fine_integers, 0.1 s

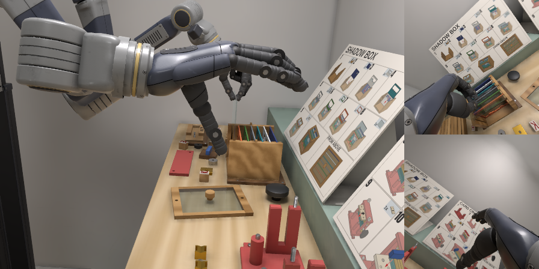R 528 -404 293, 70 12 -71, 70 12 71, 96, tips 15 -12 123, 21 106 124, 4 106 125, -13 107 122, -28 104 102. L 526 97 210, 10 -1 -99, -99 3 -10, 0, tips 15 -39 124, 23 -53 125, 6 -52 125, -11 -43 56, -22 -42 51. Base. Camera 484 -836 406, -4 95 -31, 100 6 3
52762,-40365,29297,16198,19317,8025,9600,1495,-1205,12306,2110,10567,12423,396,10635,12532,-1253,10671,12162,-2814,10437,10222,52603,9660,20972,-21442,22027,-1181,0,1505,-3910,12360,2330,-5284,12512,575,-5216,12494,-1053,-4270,5593,-2195,-4162,5087,0,0,0

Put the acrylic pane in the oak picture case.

52742,-40361,29308,16198,19318,8022,9600,1492,-1200,12307,2112,10562,12425,393,10631,12533,-1256,10666,12164,-2816,10434,10224,52594,9680,20415,-21441,22029,-1197,0,1529,-5009,11963,2205,-4731,12323,571,-4656,12205,-1075,-4295,5561,-2152,-4160,5085,-9,2,0
